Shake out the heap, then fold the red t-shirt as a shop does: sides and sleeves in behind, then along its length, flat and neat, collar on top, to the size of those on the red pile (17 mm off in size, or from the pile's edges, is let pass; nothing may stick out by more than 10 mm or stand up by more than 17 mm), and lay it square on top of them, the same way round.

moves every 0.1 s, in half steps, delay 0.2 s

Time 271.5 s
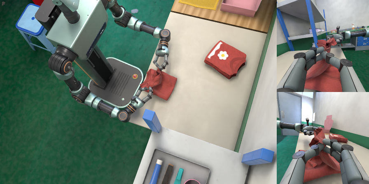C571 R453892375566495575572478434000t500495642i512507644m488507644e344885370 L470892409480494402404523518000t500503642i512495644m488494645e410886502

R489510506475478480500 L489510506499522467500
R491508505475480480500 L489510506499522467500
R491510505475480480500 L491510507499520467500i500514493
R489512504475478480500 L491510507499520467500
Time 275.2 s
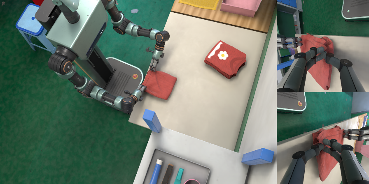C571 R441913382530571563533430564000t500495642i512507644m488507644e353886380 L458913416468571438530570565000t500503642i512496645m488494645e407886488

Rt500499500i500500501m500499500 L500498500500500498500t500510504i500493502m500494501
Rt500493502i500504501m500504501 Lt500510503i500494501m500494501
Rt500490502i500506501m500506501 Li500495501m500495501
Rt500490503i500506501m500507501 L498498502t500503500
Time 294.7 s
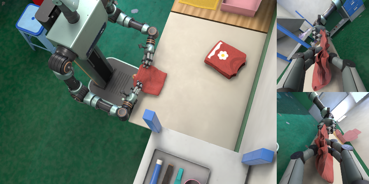C571 R434900388537520591566426489003t500489644i512508645m488509646e342885372 L446900417474514404440575527003t500511644i512491645m488490646e391885511

R517464495510500528500 L515466496505496529500
R517464495510500528500 L515466496505494529500
R519464495510500526500 L517466497506494527500
R521466495510500526500 L519464495506494527500
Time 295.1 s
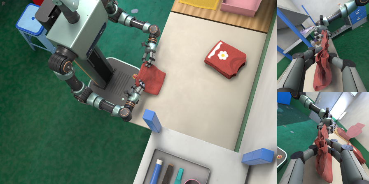C571 R438893387533520592580442484003t500489644i512508645m488509646e348885370 L449893416475512404424559527003t500511644i512491645m488490646e394885511

R523466494508500526500 L521464495506494527500
R523466494508500526500 L521466495506492527500
R523466494510500526500 L521466495506492527500
R521466495510500526500 L521466495506494527500
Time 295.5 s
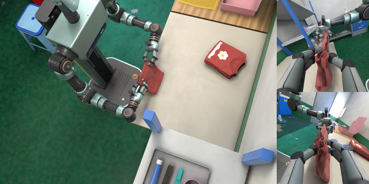C571 R443886385529519594589460481003t500489644i512508645m488509646e355883368 L454886415477512403412541526003t500511644i512491645m488490646e398885511

R517468495508502524500 L521466495506496525500
R515468496507504521500 L521468495507498521500
R514470498508510515500 L523470496506502515500
R514470502507514509500 L525470498504508511500
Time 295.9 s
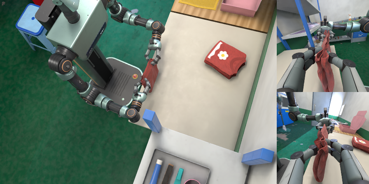C571 R448879384526518595595478478003t500489644i512508645m488509646e362881366 L459879414479513403405522524003t500511644i512491645m488490646e403885511

R512472504505516507500 L524470500503510509500
R513470508503516507500 L526470502503510507500
R513472510505516507500 L526472504505510507500
R512472514505516507500 L527472506505510507500
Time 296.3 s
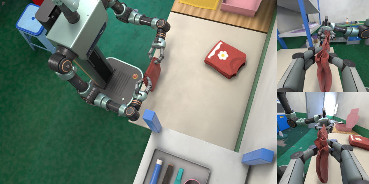C571 R451873384534516592594487467003t500489644i512508645m488509646e362881366 L464873413472514405405513530003t500511644i512491645m488490646e413884508

R514472516505516507500 L529472509503510507500
R513472518505516507500 L529472509503510507500
R513474520505516507500 L529472511505510507500
R513474522505516507500 L529472511505510507500
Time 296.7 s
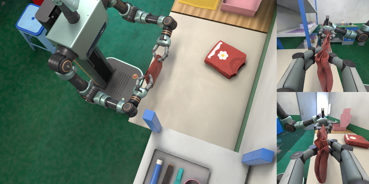C571 R455868387544515588590493456003t500489644i512508645m488509646e361882369 L471868414465515408407508537003t500511644i512492645m488490646e424882506

R512474524505516507500 L531474511505510507500
R512474526505516507500 L530476513503510509500
R510478524503516507500 L528478513503508507500i500515493
R507480521503512505500 L525482510503508505500
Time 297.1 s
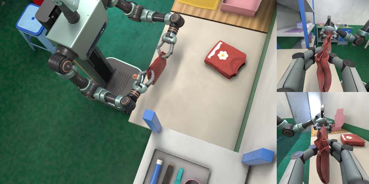C571 R458862392554515583584499446002t500489644i512508645m488509646e361884375 L477862416457516411410501544003t500511644i512492645m488490646e434878504

R501486516504508503500 L517486507503506505500
R500490510502506502500 L509490506
hold
hold
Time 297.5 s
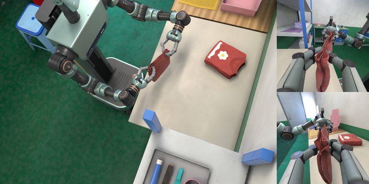C571 R460859396560515579579504439002t500489644i512508645m488510646e362885383 L482859418452516414413497549003t500511644i512492645m488490646e442874501

L498498500
hold
hold
R498498500
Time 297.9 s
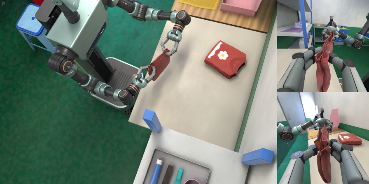C571 R460859396560515578579504439002t500489644i512508645m488510646e362885384 L482859419452516414413497548003t500511644i512492645m488490646e442874502

hold
hold
hold
hold
